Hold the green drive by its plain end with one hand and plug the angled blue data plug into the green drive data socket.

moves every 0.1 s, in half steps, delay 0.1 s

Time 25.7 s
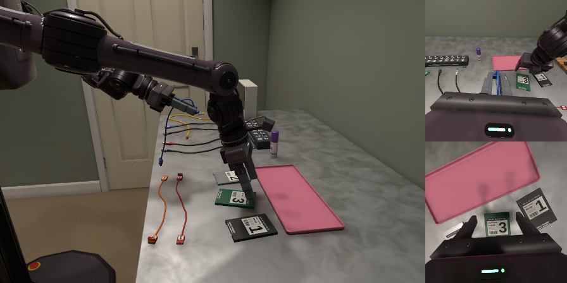C522 R528598409533594494480500402088e444507380 L491559452590544496496500400014e392543528

R498524500
R496526500
R496522500
R496512502
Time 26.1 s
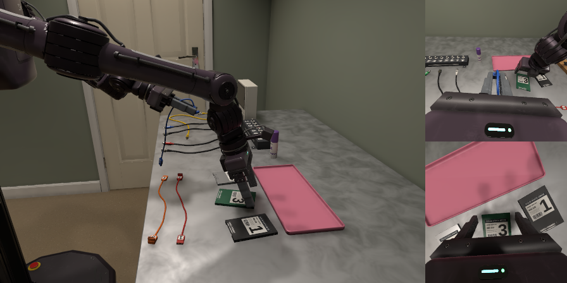C522 R528604409533594494480500402084e444510381 L491559452590544496496500400014e392543528

R496506500
hold
hold
R496496500498500500460
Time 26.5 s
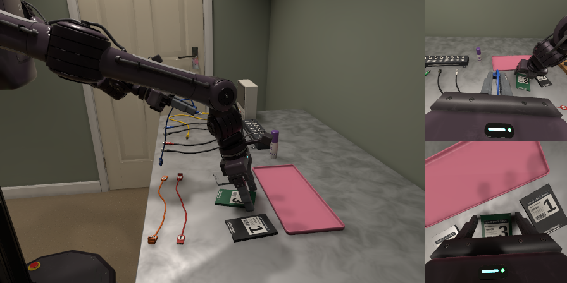C522 R528606409533594494480500402084e444511382 L491559452590544496496500400014e392543528

R496496500498500500460
R496496502500500500460
hold
hold
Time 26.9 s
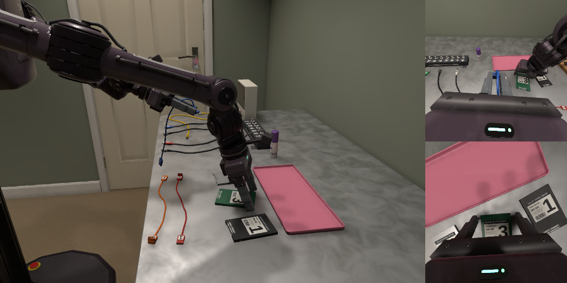C522 R528606409532594493480500402084e444511383 L491559452590544496496500400014e392543528

R496498500500500498460
R496498500500500498490
R496498500500500500490
R496498500500500500490
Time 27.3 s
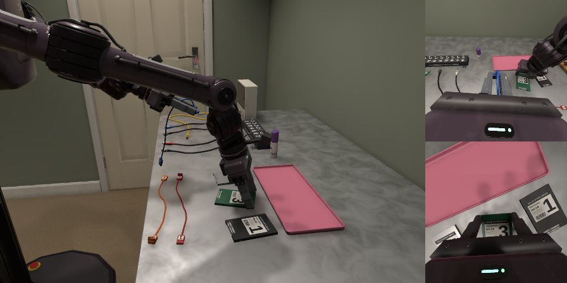C522 R528606409533594493480500402069e444511382 L491559452590544496496500400014e392543528

hold
hold
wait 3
R498488502
R499474506
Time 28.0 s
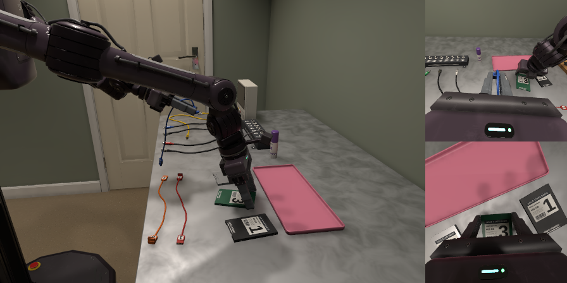C522 R528606409533594493480500402069e444511382 L491559452590544496496500400014e392543528

R499454514500498498500
R498438522500496496500
R501422532499496492500
R504414542497494490500
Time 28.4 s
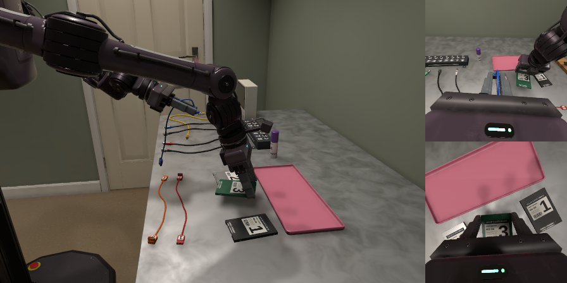C522 R529598411534594494482500402069e444507380 L491559452590544496496500400014e392543528

R502414552497492492500
R503420558499492492500
R503424564499492490500
R502426570497492490500
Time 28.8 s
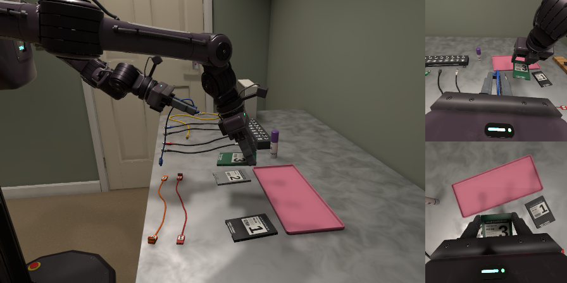C522 R530580422541591495487500401069e445500379 L491559452590544496496500400014e392543528

R496428573497492490500 L498498500
R490432571499492490500e511468531 L502500502
R485440563499494492500e511472531 L508502505
R481448556499494492500 L514504505
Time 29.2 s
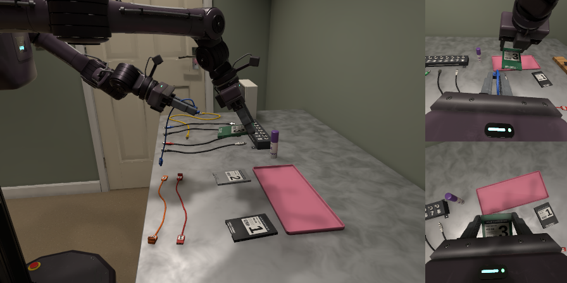C522 R530565437548587497493500400069e447494385 L492559452590544496496500400014e392543528

R477462542 L518504504
R478472530500498498500 L518502504
R483484517 L512500505
R487492509 L504500504
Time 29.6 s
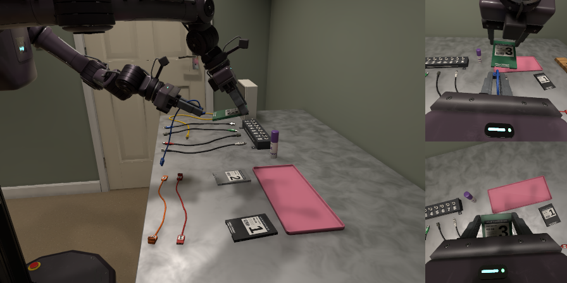C522 R526556447552586498496500400069e447490388 L496560453590544496496500400014e393544526

hold
hold
hold
L498498502
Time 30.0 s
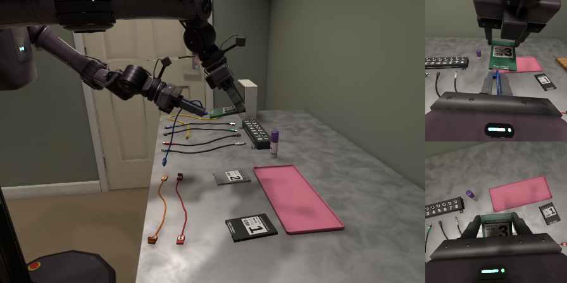C522 R524555448552586498496500400069e447490388 L497560453590544496496500400014e393544526

hold
hold
hold
hold
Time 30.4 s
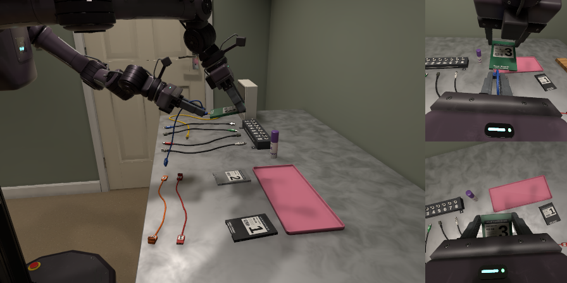C522 R524555448552586498496500400069e447490388 L497560453590544496496500400014e393544526

hold
hold
hold
R496496500500500498500
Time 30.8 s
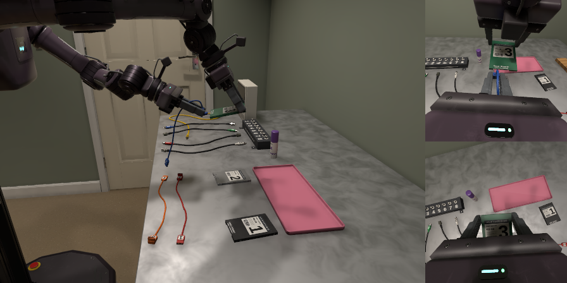C522 R524555448552586498496500400069e447490388 L497560453590544496496500400014e393544526

hold
hold
L498496500
L500496500
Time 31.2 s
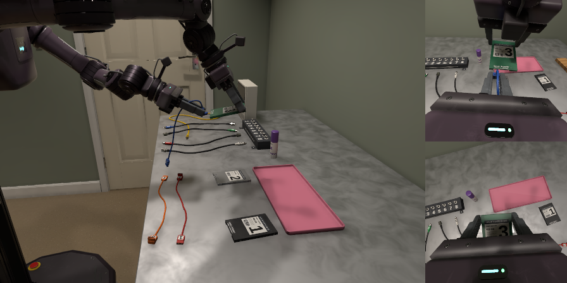C522 R524555448552585498496500400069e447490388 L497560453590544496496500400014e393544526

L502498502498502500500
R496498502 L502498502
L502496502
L504496500500500502500
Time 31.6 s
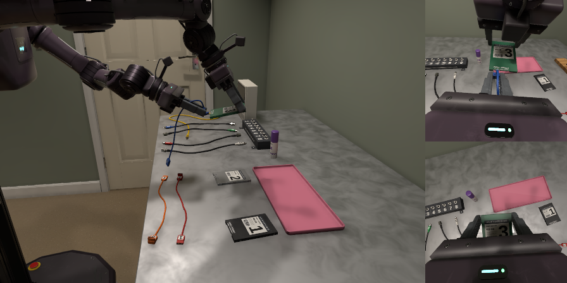C522 R524555448552585498496500400069e447490388 L498560453590544495495499400014e392544526

L504496500
L504496502500500500500
L504496502
L506494501500502498500
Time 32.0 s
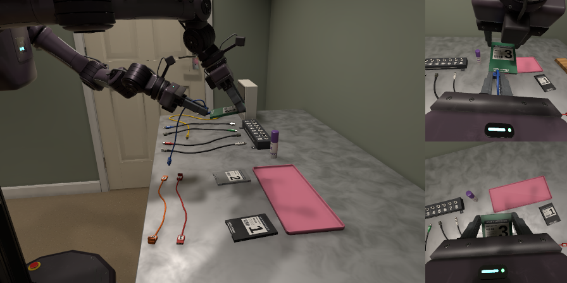C522 R525555448553585498496500400069e447490388 L500560453589545495495500400014e393544525

L508494499500502496500
L512494499
R492500503 L514494501500500496500
L514492501499502494500
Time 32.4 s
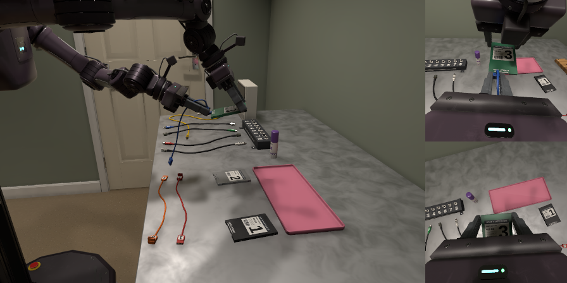C522 R525555447554584497495500400069e447490388 L501560453589544494494500400014e393544524

L514492501
L516492503
L514490501499500494500
L512490501
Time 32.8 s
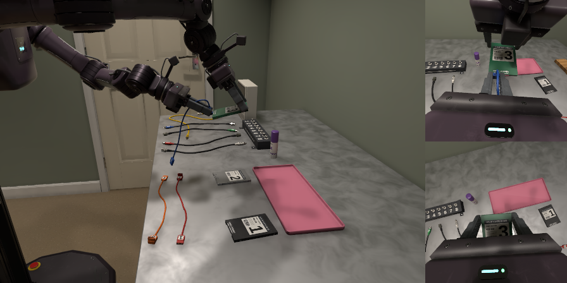C522 R526554447554584497495500400069e447490388 L503560453590544494493500400014e394543524

hold
hold
hold
hold
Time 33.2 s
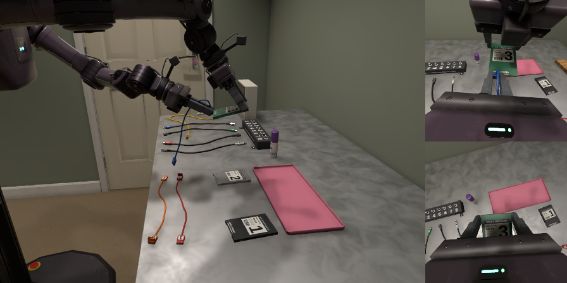C522 R526554447554584497495500400069e447490388 L503560453590543494493501400014e394543524

L506492501
L504492502
L498494502498500498500
L494494502498500500500
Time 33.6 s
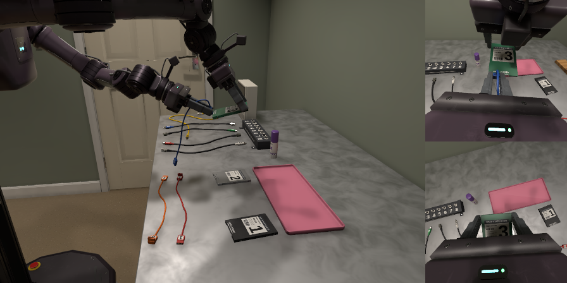C522 R526554447554584497495500400069e447490388 L503560453590543494493500400014e394543524

L490496503500498500500
L488496501500498502500
L488498501
L490498501
